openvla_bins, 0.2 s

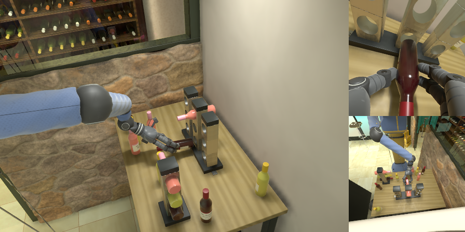R -8 145 1335, 83 43 34, 24 27 -93, 39, tips 0 -31 176, 15 31 178, -15 31 178. Base. Camera 1010, -8 -79 -61

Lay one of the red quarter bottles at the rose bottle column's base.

130 128 129 127 128 128 41 128 128 128 128 128 128 128 128 128 128 128 128
